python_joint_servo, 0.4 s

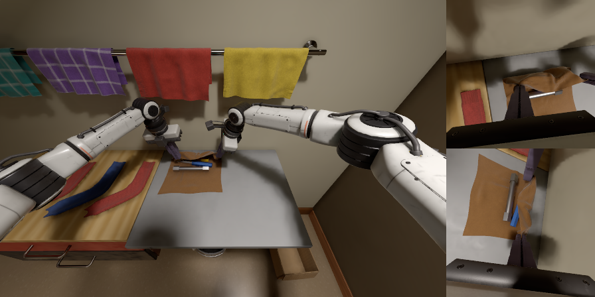R joints 89 7 -104 57 96 -55 -44, 634 19 831, 26 28 -93, 96 2 27, 2. L joints 69 29 -64 64 69 -83 30, 628 207 825, 17 -14 -98, -1 -99 14, 2. Torso joints 322. Base. Head 0 42. Camera 154 0 1298, 74 0 -67, 0 -100 0
right.servo_j([1.545, 0.124, -1.815, 0.987, 1.672, -0.963, -0.766])
right.gripper.move(0.002)
left.servo_j([1.212, 0.503, -1.113, 1.112, 1.205, -1.453, 0.517])
left.gripper.move(0.002)
torso.move(0.322)
base.move(0.000, 0.000, 0.000)
head.move(0.002, 0.733)

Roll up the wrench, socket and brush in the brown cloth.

right.servo_j([1.569, 0.199, -1.815, 1.086, 1.663, -0.924, -0.745])
right.gripper.move(0.000)
left.servo_j([1.219, 0.528, -1.103, 1.153, 1.201, -1.455, 0.527])
left.gripper.move(0.000)
